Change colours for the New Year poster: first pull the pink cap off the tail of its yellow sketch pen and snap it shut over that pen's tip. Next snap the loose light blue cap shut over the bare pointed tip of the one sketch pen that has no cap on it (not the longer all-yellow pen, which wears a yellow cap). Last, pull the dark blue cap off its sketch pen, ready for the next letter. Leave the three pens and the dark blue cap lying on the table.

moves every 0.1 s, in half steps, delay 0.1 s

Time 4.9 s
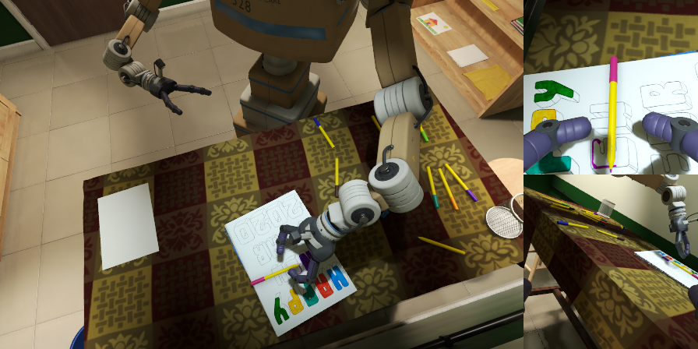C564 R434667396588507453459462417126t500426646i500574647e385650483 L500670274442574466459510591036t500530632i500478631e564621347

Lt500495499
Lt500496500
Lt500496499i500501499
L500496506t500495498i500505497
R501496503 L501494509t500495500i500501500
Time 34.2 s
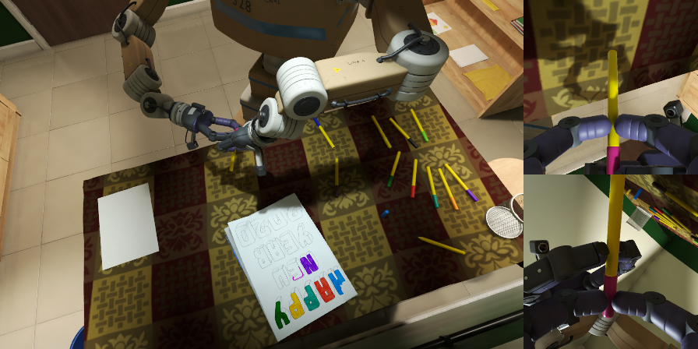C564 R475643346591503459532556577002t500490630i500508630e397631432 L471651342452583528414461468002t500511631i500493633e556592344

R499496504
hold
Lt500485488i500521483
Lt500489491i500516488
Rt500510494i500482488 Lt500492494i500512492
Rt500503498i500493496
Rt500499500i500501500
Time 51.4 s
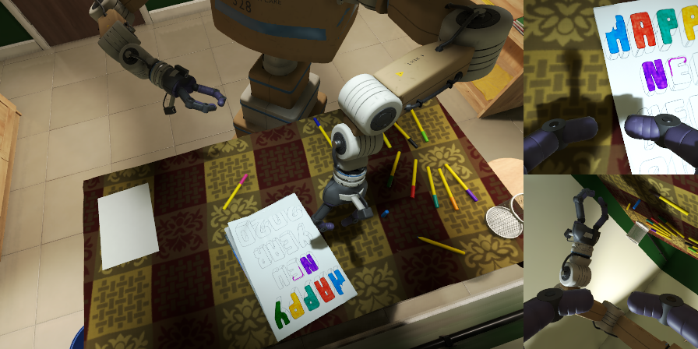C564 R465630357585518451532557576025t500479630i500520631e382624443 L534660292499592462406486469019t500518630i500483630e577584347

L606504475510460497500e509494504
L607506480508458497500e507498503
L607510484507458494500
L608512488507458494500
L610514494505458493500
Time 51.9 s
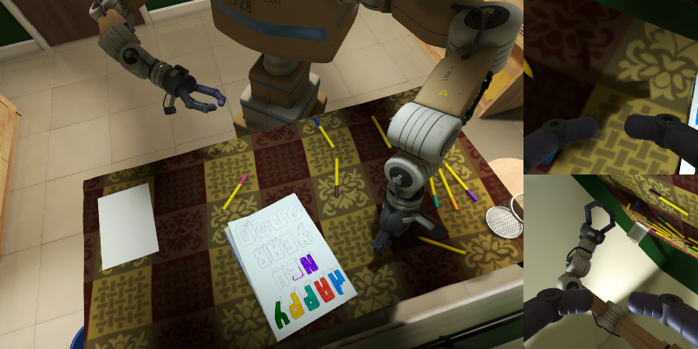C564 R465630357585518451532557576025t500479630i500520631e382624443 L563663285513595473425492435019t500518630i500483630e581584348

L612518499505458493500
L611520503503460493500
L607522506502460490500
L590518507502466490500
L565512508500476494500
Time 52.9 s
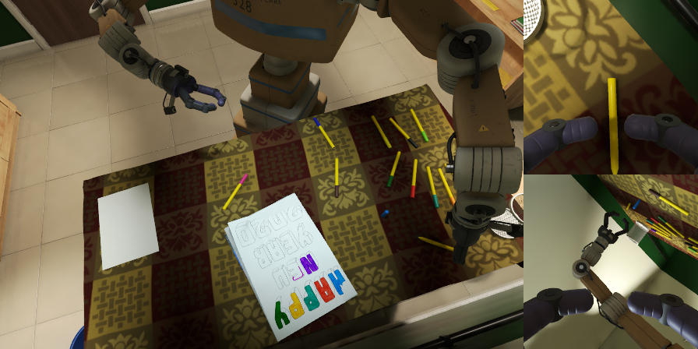C564 R465630357585518451532557576025t500479630i500520631e382624443 L600671286531594487462500407019t500518630i500483630e581593347

hold
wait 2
L497496507
hold
L497494507
hold
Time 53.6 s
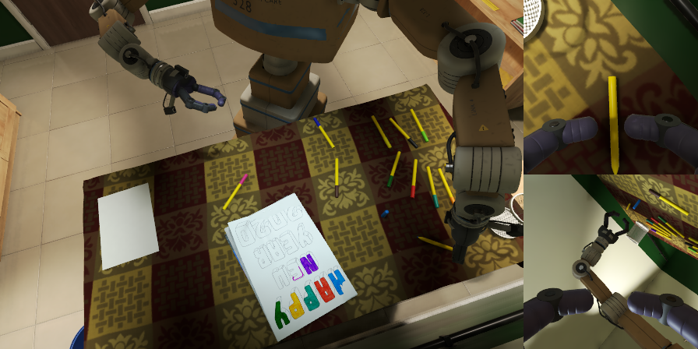C564 R465630357585518451532557576025t500479630i500520631e382624443 L600671286531594487462500407019t500518630i500483630e581593347

hold
hold
L506512502
L511528500
L514538497
L512538496500502500500
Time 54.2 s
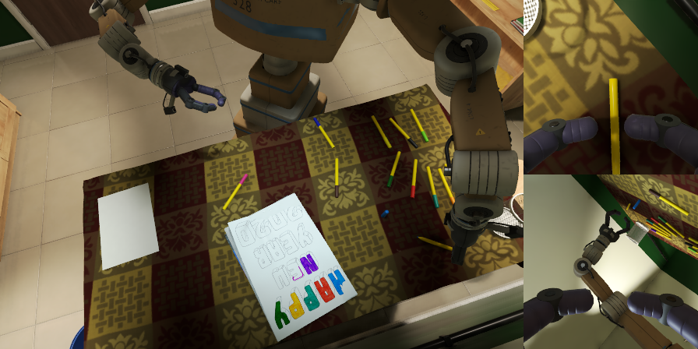C564 R465630357585518451532557576025t500479630i500520631e382624443 L601675286531594488462500407019t500518630i500483630e580595346

L509532499
L503524503
L500516506
L498508506
hold
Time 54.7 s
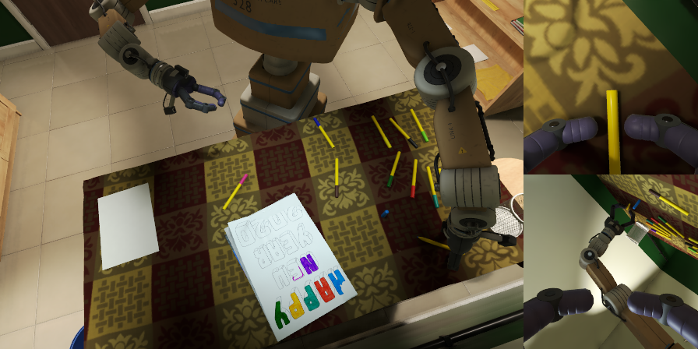C564 R465630357585518451532557576025t500479630i500520631e382624443 L603683285531594488462500408019t500518630i500483630e576602345

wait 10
Lt500499500i500502500
Lt500496500i500505500
hold
Lt500496500i500505500
Lt500497500i500505500
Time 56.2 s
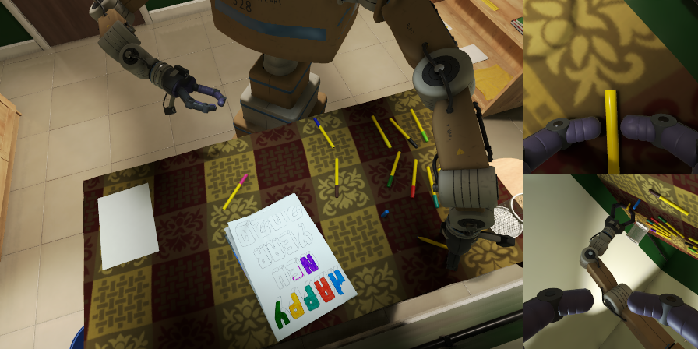C564 R465630357585518451532557576025t500479630i500520631e382624443 L603684284530594487462500408012t500515630i500486630e576603345

Lt500497500i500505500
Lt500497500i500505500
Lt500496500i500505500
Lt500499499i500503498
Lt500498498i500505497
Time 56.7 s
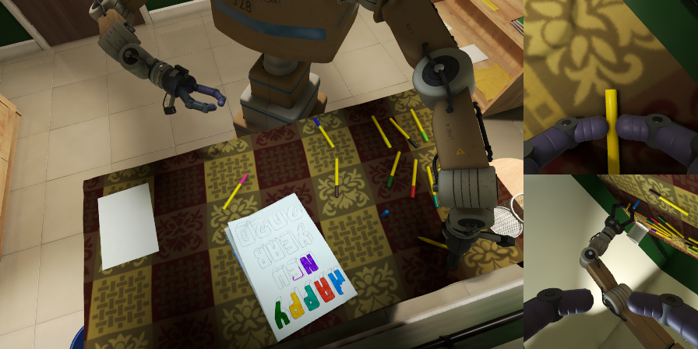C564 R465630357585518451532557576025t500479630i500520631e382624443 L603684284531594487462500408004t500511630i500491631e576603345

Lt500497498
Li500505498
hold
hold
hold
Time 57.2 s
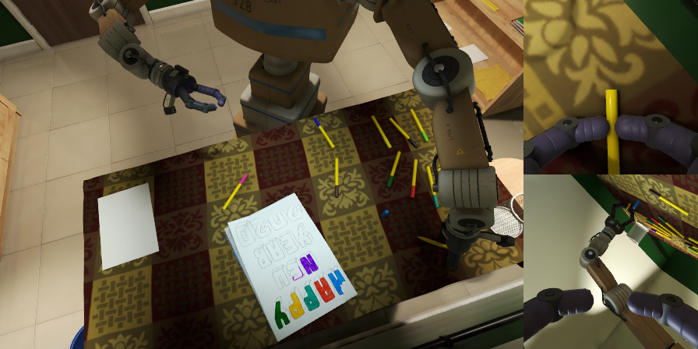C564 R465630357585518451532557576025t500479630i500520631e382624443 L603684285531594487462500408003t500511630i500492631e576603345

hold
L500490506
L500480506
L500468506
L500462506
L499460508
L499460508
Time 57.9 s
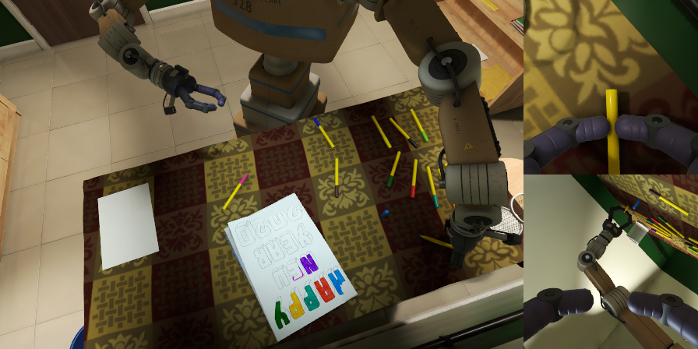C564 R465630357585518451532557576025t500479630i500520631e382624443 L603679284530594487461500408003t500511630i500492631e577599345

L500474506
hold
hold
hold
R496500505494500504500 L475488514501508509500i500506497
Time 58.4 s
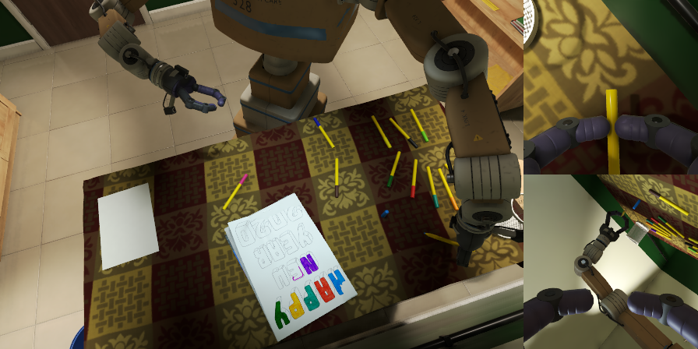C564 R465630357585518451532557576025t500479630i500520631e382624443 L603674284530594487461500408003t500511630i500492631e577596346

R493504506488500508500 L448478523503516519500t500494497i500509495
R491508505483500511500 L426468531506526528500t500493496i500511493
R489512502480500514500 L407466534505532536500
R489514500476500517500 L397466537504534540500t500492496i500512493
R492514499476500517500 L397466537504536540500e538484519
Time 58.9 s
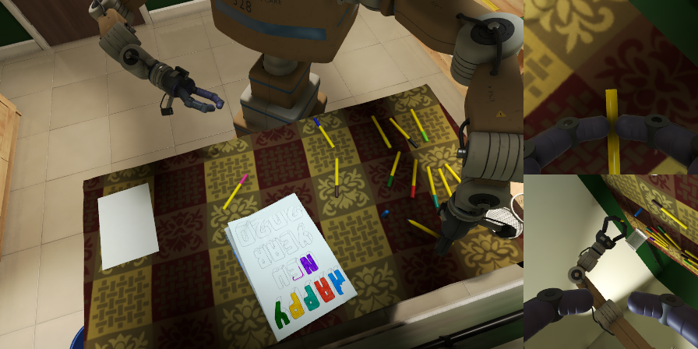C564 R463632357584519449527568569025t500479630i500520631e381624445 L588669289510599486447494416003t500511630i500492631e589590350

R496514499476500517500 L399468538501536541500e529488518
R497514497476500517500 L399472538498536542500e531498519
R500516494477500515500 L397476537497536542500
R502516490479500515500 L398476535492534542500
R504516489478500517500 L399480533490532541500
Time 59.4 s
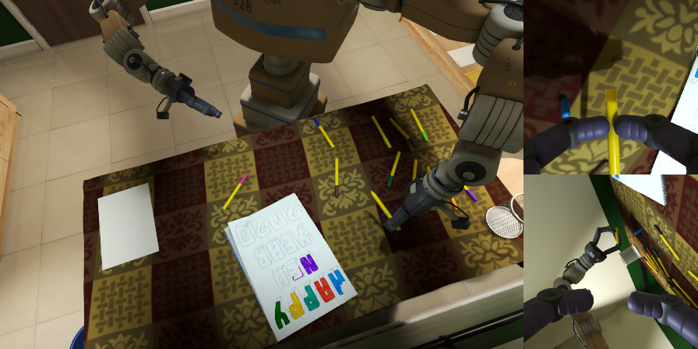C564 R462637356581520445515584552025t500479630i500520631e381625446 L559662298470595489428470438002t500511631i500492631e600588356

R507518488478500517500 L399482533490532543500
R508520486478500517500 L396484536487532544500
R511520483478500517500 L397484537482532545500
R514518482478500517500 L400486536481528544500
R514520480478500517500 L398490535481526544500
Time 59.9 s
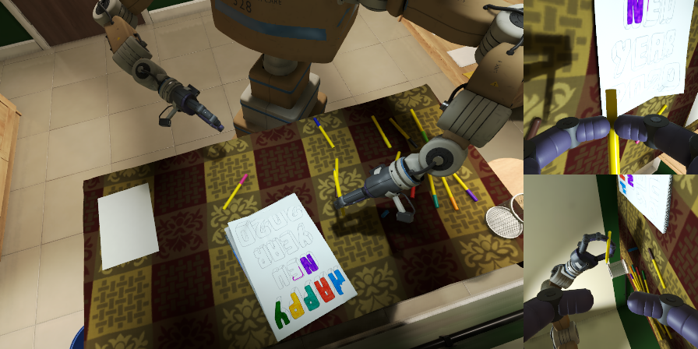C564 R465642351578521442500594533025t500479630i500520631e383627443 L531657306435576492431437465002t500511631i500492631e606595359

R516520476478500517500 L398492535479524543500
R521522474477500519500 L396494535476522544500
R524522473477500519500 L396498535475520546500
R524524471480500518500 L396500535474518545500
R527524470480500518500 L396502536471516547500
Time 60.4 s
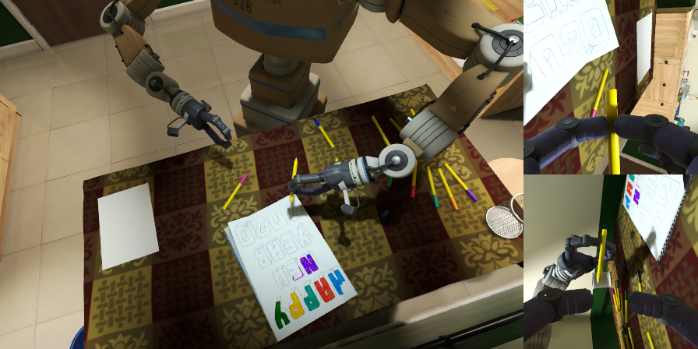C564 R470649343575521438483598513025t500479630i500520631e389628437 L503655314411545497456411494002t500511631i500492631e603604357

R528522468480500518500 L399504533472512545500
R524520473483500515500 L416506527476508538500
R519514479487500512500 L437504523482506529500e444552489
R512506492 L466502517489502517500e464530494
L488498508t500494495i500510494
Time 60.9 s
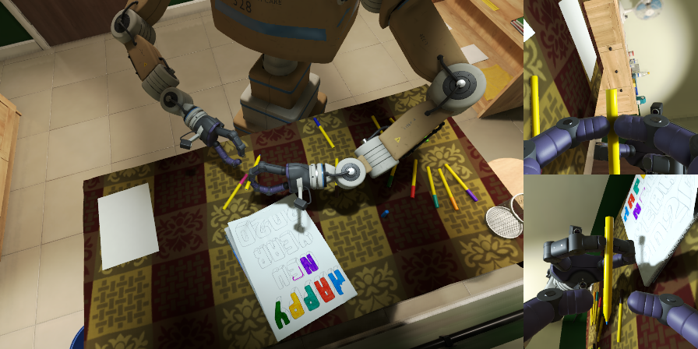C564 R476656335573522435469595497025t500479630i500520631e398630430 L479656321401511502489402519002t500511631i500492631e589619353

Lt500496497i500507496
Li500506497
hold
hold
L499498502
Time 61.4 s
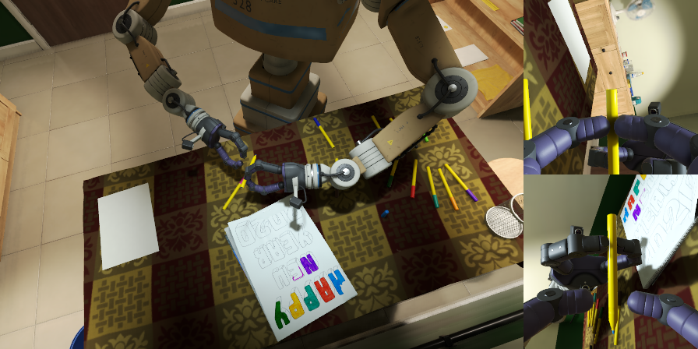C564 R477656335573522435468595497025t500479630i500520631e399630430 L477656322400509502492402520002t500511630i500492631e587620352

L500498500
hold
hold
hold
R510504487497490503500
R522510472493482506500
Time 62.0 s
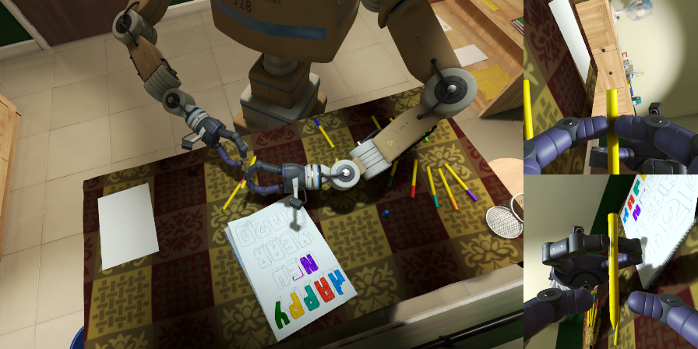C564 R477656335572522435468595497025t500479630i500520631e399630430 L477656322400509502492402520002t500511630i500492631e587621352

R525510473
R520504486
R510500495500500500500
R502498501 L499496504
hold
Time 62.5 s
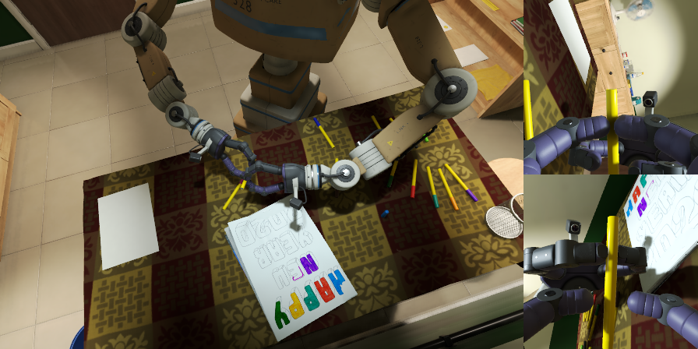C564 R482658329577522440467594491025t500479630i500520631e408628424 L477656322400509502492402520002t500511630i500492631e587620352

hold
Rt500505500i500495500
hold
Rt500504500i500495500
Rt500503500i500495500
Rt500503500i500495500
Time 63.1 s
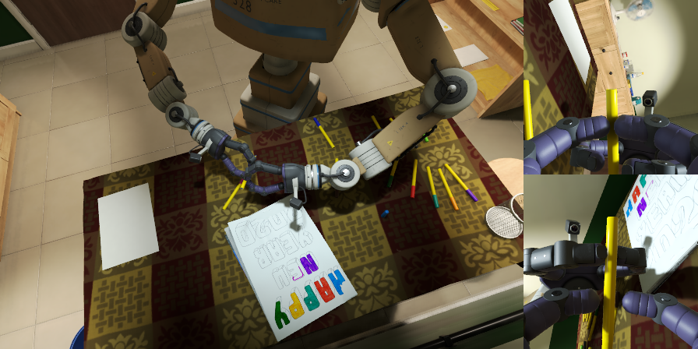C564 R482658329577522440466594491016t500483630i500516631e408628424 L477656322400509502492402520002t500511630i500492631e587621352

Rt500503500i500495500
Rt500504500i500495500
Rt500504500i500495500
Rt500500499i500499499
Rt500502497i500495496
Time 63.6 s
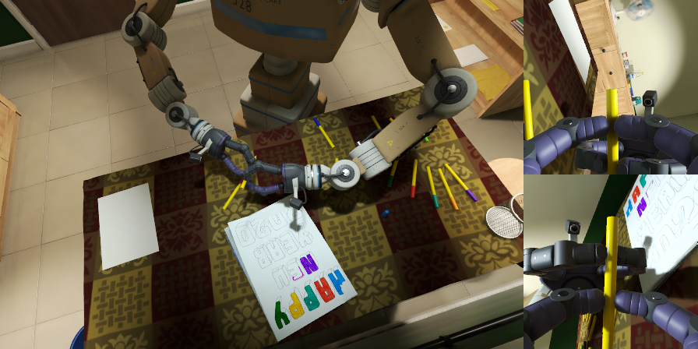C564 R482658329577522440466594491005t500488631i500510631e408628424 L477656322400509502492402520002t500511630i500492631e587621352

Rt500505496i500491494
Rt500506496i500490494
hold
Rt500507497i500490495
hold
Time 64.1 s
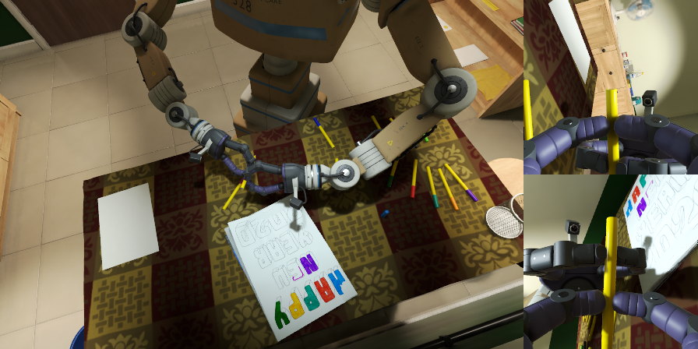C564 R482658329577522440466594491003t500488629i500508630e408628424 L477656322400509502492402520002t500511630i500492631e587621352

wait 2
Lt500497498i500505497
Lt500499499i500502499
Lt500501500i500499500
Lt500503500i500496500
Lt500506500i500494500
Lt500509500i500488499
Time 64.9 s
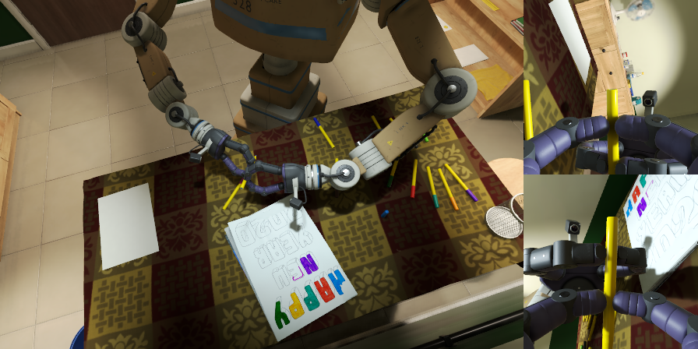C564 R482658329577522440466594491003t500489630i500509630e408628424 L477656321400509502492402520005t500512630i500491631e587621352

hold
Li500494500
Li500498500
hold
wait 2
L516494502t500499500i500501500
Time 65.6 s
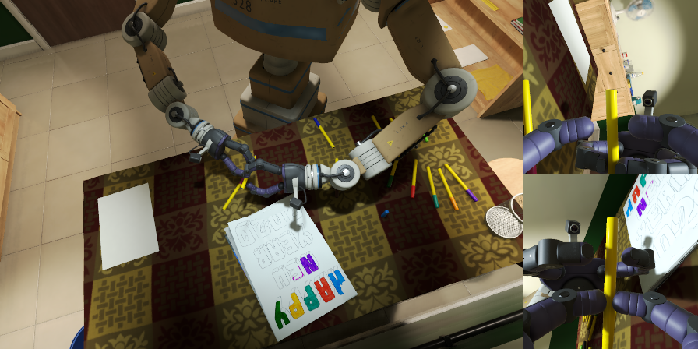C564 R482658329577522440466594491003t500489630i500509630e408628424 L477656322400509502492402520025t500521630i500480631e587621352

L536492501
L551492503
L555494502503500499500
R501496503 L549494500512496496500
L544494498525490491500
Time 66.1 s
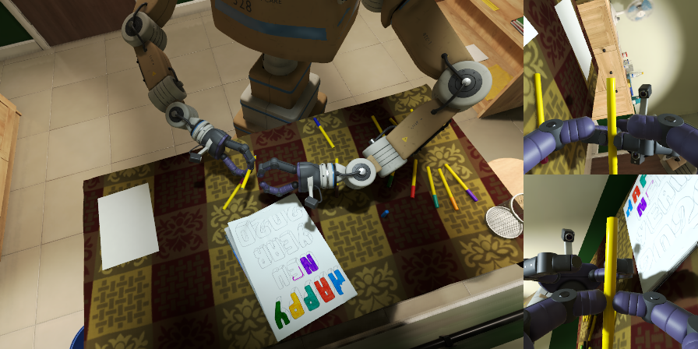C564 R482658329577522440466594491003t500489630i500509630e408628424 L487655321400509501491402520023t500520630i500481631e595618355

R501496503500502500500 L552494494540482486500
L561494492550476483500
R500496504500502500500 L568494492553472484500
R499496502501502498500 L568496492553470484500
R499496502501504498500 L569498493555466487500
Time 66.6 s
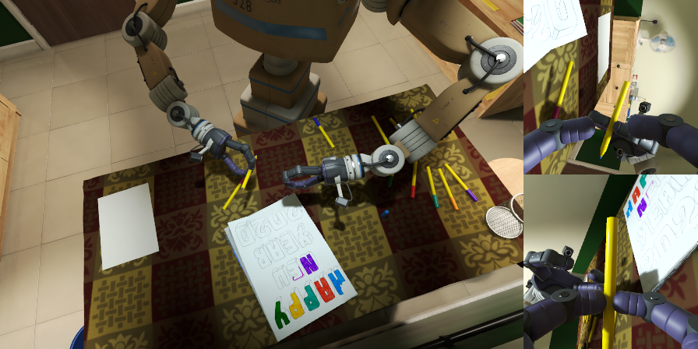C564 R483658329576522440466594492003t500489630i500509630e408628424 L503655319403523489480404480023t500520630i500481631e608611362

R501496503 L568500492551464490500
R501496503500502500500 L568502492551462490500
L566502491549462491500
R501496503500502500500 L566504491547460495500
R501496503501502498500 L566504491546458497500
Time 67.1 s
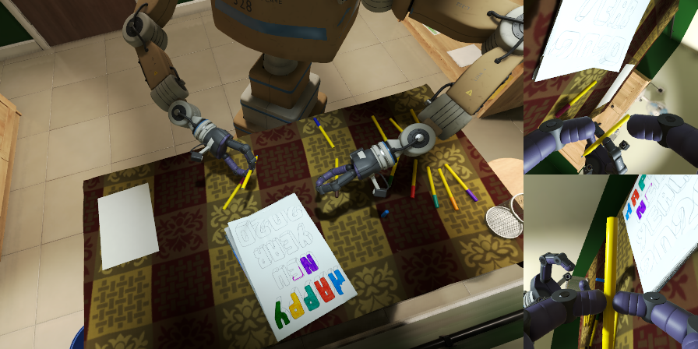C564 R483658329575522438467594493003t500489630i500509630e408628424 L522657316413541472488429431023t500520630i500481631e619603373

R501496503501502498500 L568506492544456498500
R501496503500502500500 L568506492543454500500
R501496503500502500500 L566508491540452501500
R501498503500504500500 L566510491538450502500
L566512491537448504500e512496520
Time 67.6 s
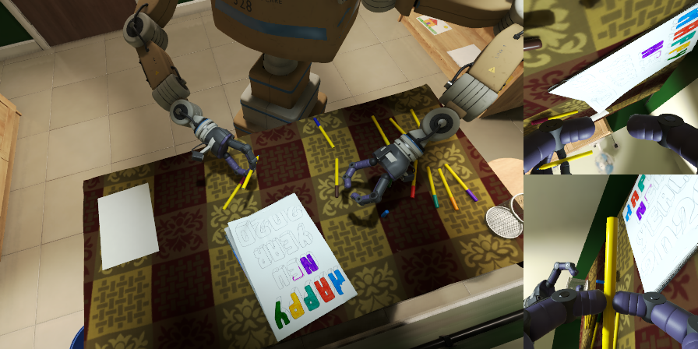C564 R483658328574522437467594494003t500489630i500509630e408629424 L541660313428556458523463410023t500520630i500481631e625598382

R500496504501502498500 L566512491535448505500e510500519
R501494503 L568514492532446506500
R501496503500502500500 L563514492529446507500
R501496503500502500500 L554512493523452507500
L541510495516464504500
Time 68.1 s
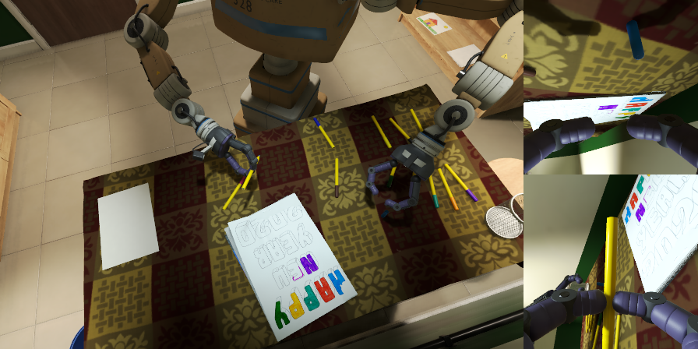C564 R484658328573522435468595496003t500489630i500509630e408630424 L560664310448567447566493426023t500520630i500481631e628596388

L522504498508480501500
hold
L499496504500500500500
hold
L499498502
Rt500506497i500489494 L500510500
